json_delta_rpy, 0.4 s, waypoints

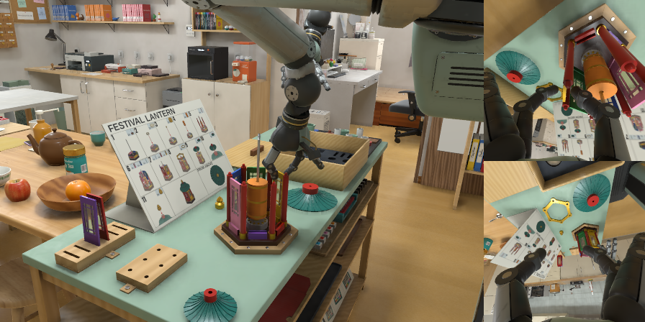R 503 -395 1127, 11 48 -87, -97 24 1, 59, tips 0 -39 145, 23 102 130, 0 37 146, -23 102 129. L 405 -59 963, 25 -25 -94, 56 82 -7, 19, tips 0 19 145, 23 -101 130, 0 -17 147, -23 -102 129. Base. Camera 78 792 1310, 43 -84 -33, -89 -46 1

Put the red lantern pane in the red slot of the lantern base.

{"right": {"position": {"x": -0.1, "y": 0.5, "z": 0.3}, "rotation": {"roll": -0.2, "pitch": -0.4, "yaw": 0.1}, "thumb": {"thumb_x": 0.0, "thumb_y": -0.5, "thumb_z": 0.0}, "index": {"index_x": 0.0, "index_y": -0.5, "index_z": 0.4}, "middle": {"middle_x": 0.0, "middle_y": -0.1, "middle_z": 0.1}, "ring": {"ring_x": 0.0, "ring_y": -0.1, "ring_z": 0.5}}, "left": {"position": {"x": 0.0, "y": 0.0, "z": 8.0}, "rotation": {"roll": -0.1, "pitch": 0.0, "yaw": 0.5}, "thumb": {"thumb_x": 0.0, "thumb_y": 0.1, "thumb_z": 0.2}, "index": {"index_x": 0.0, "index_y": -1.7, "index_z": -1.8}, "middle": {"middle_x": 0.0, "middle_y": 0.1, "middle_z": 0.0}, "ring": {"ring_x": 0.0, "ring_y": -0.4, "ring_z": -0.6}}}
